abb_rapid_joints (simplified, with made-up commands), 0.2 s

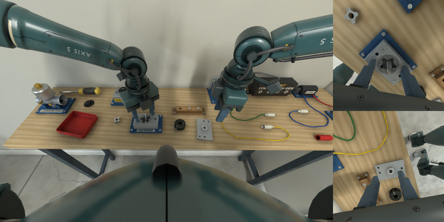R joints 126 42 -125 122 -72 69 -14, 375 -170 1009, 0 0 -100, -99 14 0, 38. L joints 114 24 -123 109 -74 62 -71, 405 82 956, 0 0 -100, 55 -83 0, 52. Torso joints 412. Base. Head 0 50. Camera 107 0 1336, 64 0 -77, 0 -100 0
T_ROB_R: MoveAbsJ [125.8,42.4,-125.5,122.2,-72.4,68.9,-13.9], v10, fine, tool0;
T_ROB_R: g_MoveTo 38.3;
T_ROB_L: MoveAbsJ [114.3,23.7,-122.8,109.3,-74.2,62.5,-71.3], v10, fine, tool0;
T_ROB_L: g_MoveTo 51.7;
Set_torso [412.5];
Set_base [0.0,0.0,0.0];
Set_head [0.0,49.9];

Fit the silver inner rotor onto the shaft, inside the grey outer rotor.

T_ROB_R: MoveAbsJ [126.0,42.5,-125.4,122.1,-72.2,69.1,-14.0], v10, fine, tool0;
T_ROB_L: MoveAbsJ [117.4,24.2,-121.8,109.4,-70.8,64.4,-72.8], v150, fine, tool0;
Set_torso [411.1];
Set_base [-0.1,-0.1,0.0];
